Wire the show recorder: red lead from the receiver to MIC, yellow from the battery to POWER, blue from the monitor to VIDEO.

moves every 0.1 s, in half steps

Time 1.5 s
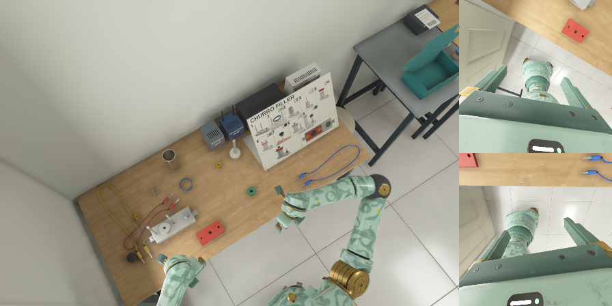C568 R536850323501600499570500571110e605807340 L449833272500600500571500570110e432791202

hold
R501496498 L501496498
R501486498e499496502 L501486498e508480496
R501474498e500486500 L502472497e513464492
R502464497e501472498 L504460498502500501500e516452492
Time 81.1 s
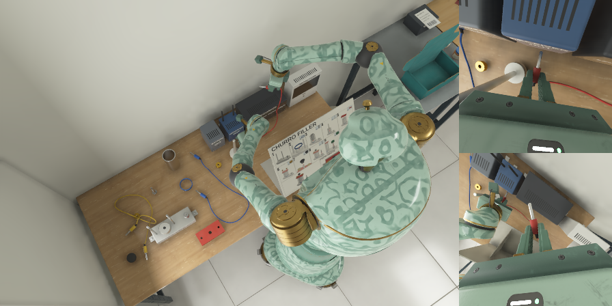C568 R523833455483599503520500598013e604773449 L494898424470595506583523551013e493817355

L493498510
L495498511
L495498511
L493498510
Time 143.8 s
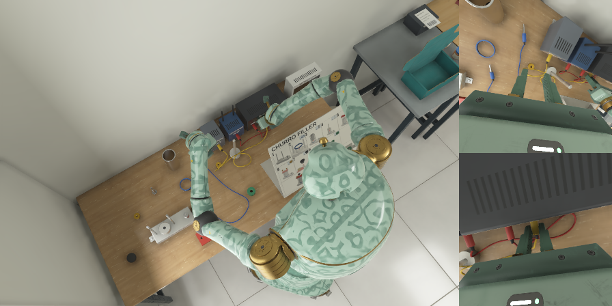C568 R519898448482594529585500553030e586803442 L457861399504596527573479565032e460837318

hold
hold
R498486496 L501502498499498502500
R498464489 L502504497498494503500
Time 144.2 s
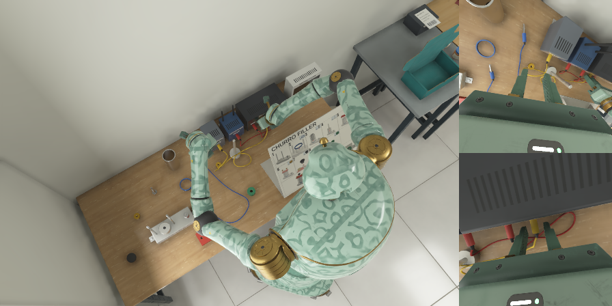C568 R519898448482594530585500553033e586803442 L457861399503596527573480566032e460837318

R488440479498498499500 L509512487497488508500
R471422472497498498500 L520528475496482512500
R447418467495498496500e460448494 L528544464495480514500
R430424467494496495500e439452486 L535554454494480515500
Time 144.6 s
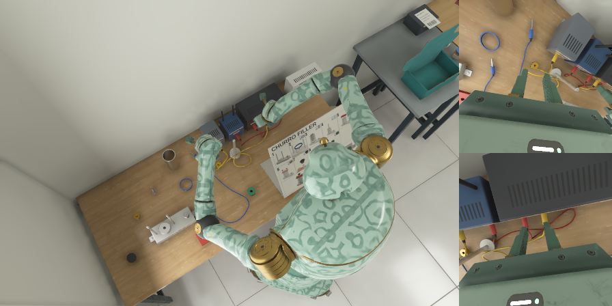C568 R514883443482595528584500554033e584794442 L460867395493597524566487574032e461841314

R419434469494496495500 L539556452492480514500
R421448473492496497500 L541554453493482513500
R434462479494496498500 L535546461493486510500
R455476487497496498500 L524532473495490506500
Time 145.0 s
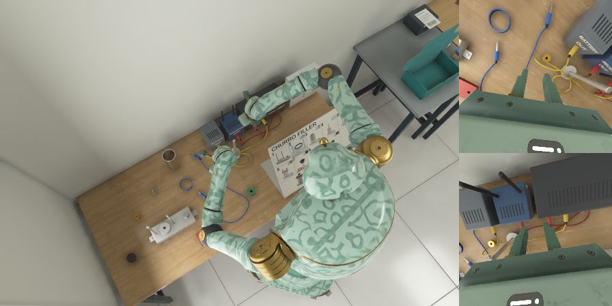C568 R498872437484596522582500557033e571788437 L468878385481597517557496582032e465848308

R473486493498498499500 L513518485498494503500
R490494497 L507508493
R498498499
hold
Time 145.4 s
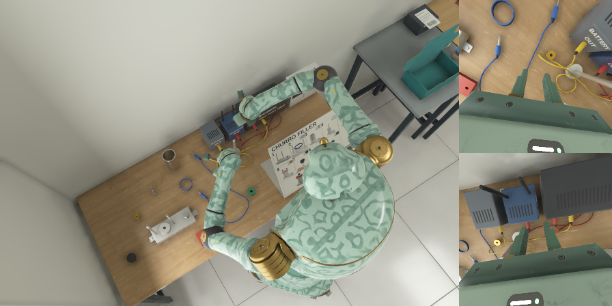C568 R494870436485596522582500557033e568788436 L470881383480597516554498584032e466849307

hold
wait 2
L498500499
hold
hold
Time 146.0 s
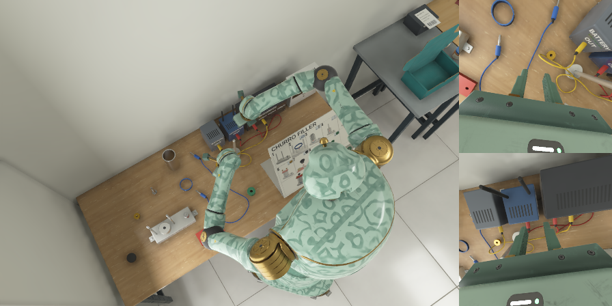C568 R494870436485596522582500557033e568788436 L470881383480597516555498584032e465849307

L500498500
hold
B500501501
B503509504
B507524510
B511537515
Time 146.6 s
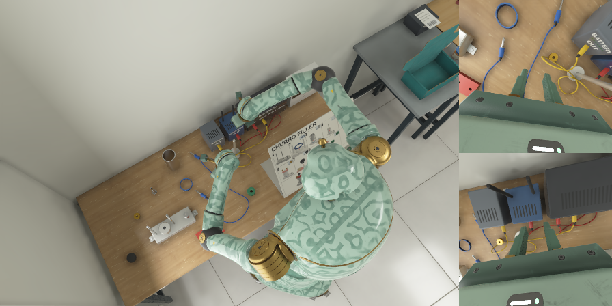C568 R490870434484596521581501558033e562788434 L466880381479597515553498585032e462849304

B513544518
B513542518
B510532514
B505517507
